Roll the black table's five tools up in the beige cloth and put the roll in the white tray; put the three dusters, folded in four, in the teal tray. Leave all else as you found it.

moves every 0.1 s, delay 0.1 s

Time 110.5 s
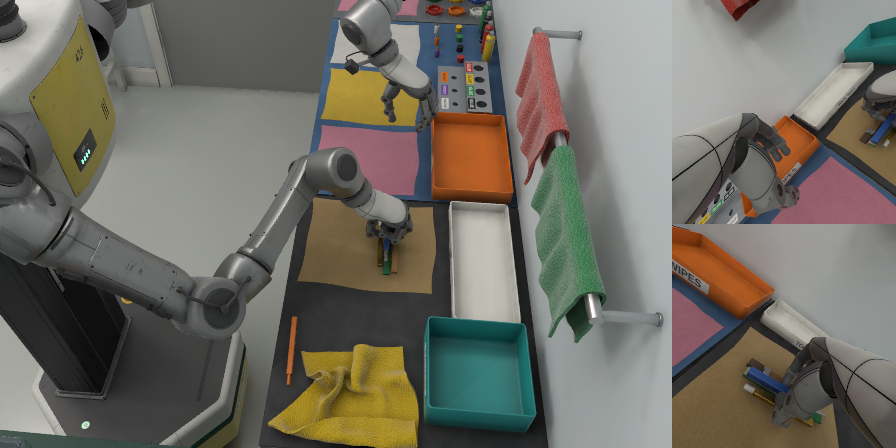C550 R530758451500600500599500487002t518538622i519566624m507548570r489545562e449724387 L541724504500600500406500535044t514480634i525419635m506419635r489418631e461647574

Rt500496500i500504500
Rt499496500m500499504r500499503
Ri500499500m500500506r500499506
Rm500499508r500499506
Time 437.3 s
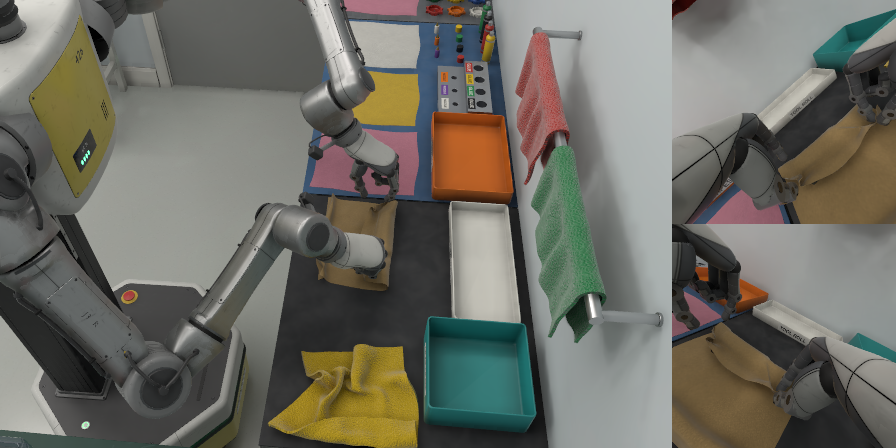C550 R516754430499597524600500505000t517544633i519558635m507548568r489546560e429733359 L525745469503600499404504526021t514475634i516424635m507453580r489457571e479653551

Rt501514495
Rt501514495
Rt501514495
Rt501514494
Rt501514494
Rt501514494
Rt501514495
Rt501514495
Rt501514495
Rt501514495
Rt501514495
Rt501514495
Rt501514495
Rt501512495i501488495r500500501
Rt500504498i500496498m500499505r500498505
Rt499495500i499504500m500497507r500497507 L498499500
Rt499492501i499508501m500499507r500499506
Rt498491501i498508501r500499506
Rt499495501i499505501m500500502r500500505
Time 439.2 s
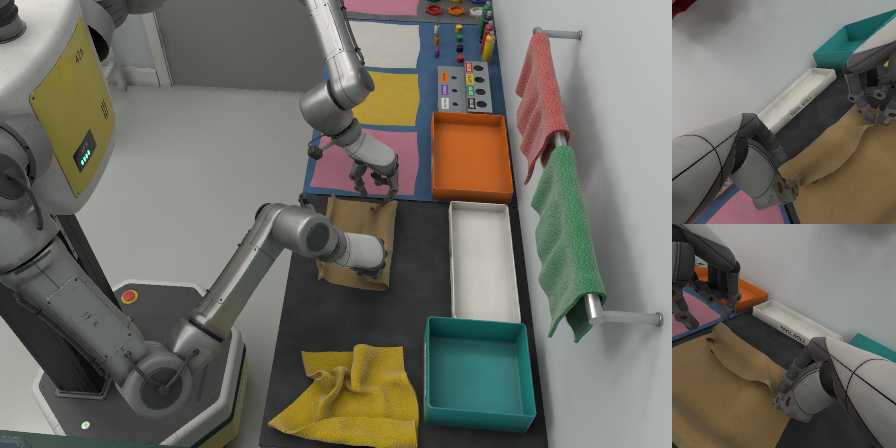C550 R516754430499597524600500505000t517538634i517563635m507546575r489544567e429733359 L524745470503600499404504526021t514475634i516424635m507453580r489457571e479653551

Rm500500502 L498499500
Rm500500502 L497498501
Rm500500502 L495498502
Rm500500502 L494498503
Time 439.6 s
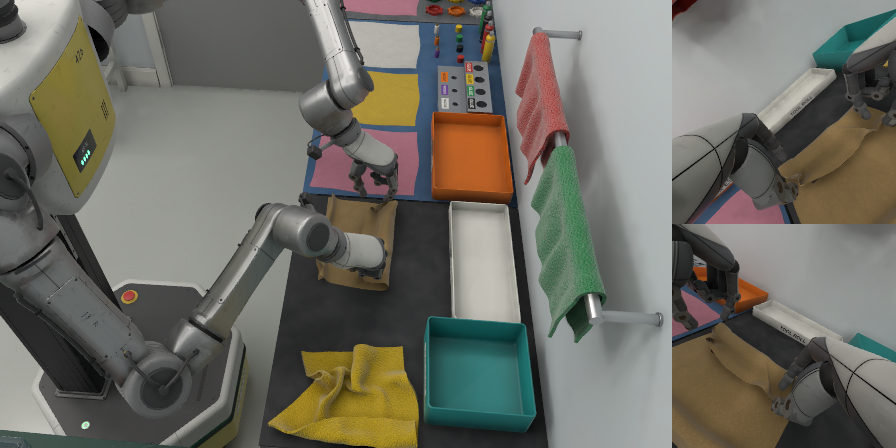C550 R516754430499597524600500505005t516535634i517566635m507547578r489544571e429733359 L524745470503600499404504526021t514475634i516424635m507453580r489457571e478652552

R499497500t499497500i499503500m500500502 L492498503t500499500
R499495499t499494500i499507500 L491499504t501494499i501505499m500500499r500500499
R498494499 L489499505t500499500i500501500m499500500r499500500
R497493499499501500500i500504500 L487499505t500497500i500502500r500500499
